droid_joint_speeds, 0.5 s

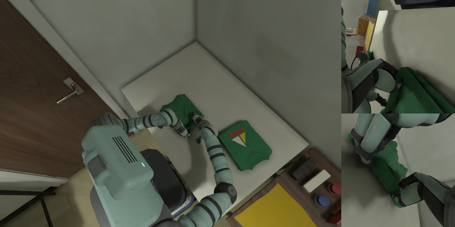R joints 62 12 -70 73 70 -34 -25, 470 167 799, 35 23 -91, -10 97 21, 2, tips 15 37 101, 18 52 105, 4 51 105. L joints 6 23 -19 128 65 -103 -25, 363 153 800, 35 23 -91, -10 97 20, 1, tips 13 -37 101, 18 -51 105, 2 -50 105. Torso joints 246. Base. Camera 207 -173 1859, 12 40 -91, 84 -53 -12

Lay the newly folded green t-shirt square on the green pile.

[0.07, 0.14, 0.06, 0.27, -0.06, -0.22, 0.29, 1.00, 0.000, 0.000, 0.000, 0.000, -0.003, -0.002, 0.001, -0.002, -0.001, 0.12, -0.01, 0.01, 0.14, 0.17, -0.23, 0.26, 1.00, 0.000, 0.000, 0.000, 0.000, 0.003, -0.002, 0.000, 0.000, 0.000, 0.000, 0.000, 0.000, 0.000]
